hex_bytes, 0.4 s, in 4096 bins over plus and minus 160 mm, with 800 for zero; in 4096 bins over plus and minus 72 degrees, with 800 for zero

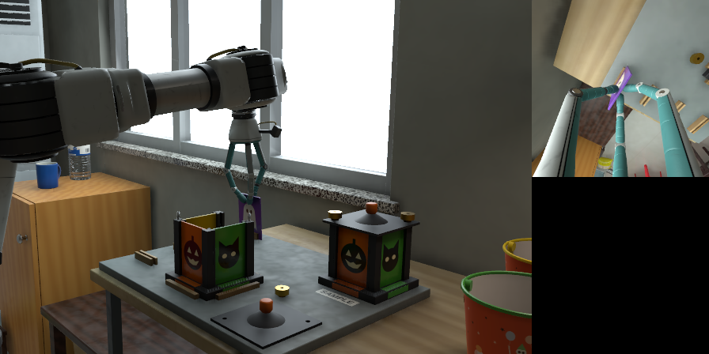R -41 305 1365, 5 100 5, -74 7 -67, 9, tips 0 -11 200, 10 6 200, -9 5 200. Base. Camera 1224, 0 18 98, 100 -1 0

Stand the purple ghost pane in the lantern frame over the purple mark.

800800800800800800FFF8007F97F77B27D37F77FB8107F8800800800
